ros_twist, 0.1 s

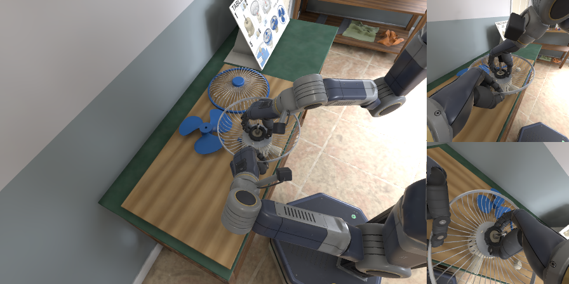R 418 -14 123, 0 1 -100, 100 -4 0, 48, tips 15 14 124, 24 78 125, 6 78 125, -10 43 56, -22 42 51. L 356 94 148, -27 -54 -80, -76 63 -17, 0, tips 17 -40 124, 19 -52 125, 7 -45 63, -10 -43 56, -22 -41 51. Base. Camera 270 418 757, 34 -44 -83, -87 -48 -10

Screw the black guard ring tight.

right_twist: {linear: {x: 0.001, y: -0.007, z: -0.002}, angular: {x: -0.02, y: 0.05, z: -1.70}}
right_gripper: {position: 0.034}
right_thumb: {thumb_x: 0.000, thumb_y: 0.000, thumb_z: 0.000}
right_index: {index_x: 0.000, index_y: 0.000, index_z: 0.000}
right_middle: {middle_x: 0.000, middle_y: 0.000, middle_z: 0.000}
right_ring: {ring_x: 0.000, ring_y: 0.000, ring_z: 0.000}
right_little: {little_x: 0.000, little_y: 0.000, little_z: 0.000}
left_twist: {linear: {x: 0.000, y: 0.000, z: 0.000}, angular: {x: 0.00, y: 0.00, z: 0.00}}
left_gripper: {position: 0.000}
left_thumb: {thumb_x: 0.000, thumb_y: 0.000, thumb_z: 0.000}
left_index: {index_x: 0.000, index_y: 0.000, index_z: 0.000}
left_middle: {middle_x: 0.000, middle_y: 0.000, middle_z: 0.000}
left_ring: {ring_x: 0.000, ring_y: 0.000, ring_z: 0.000}
left_little: {little_x: 0.000, little_y: 0.000, little_z: 0.000}
cmd_vel: {linear: {x: 0.000, y: 0.000}, angular: {z: 0.00}}
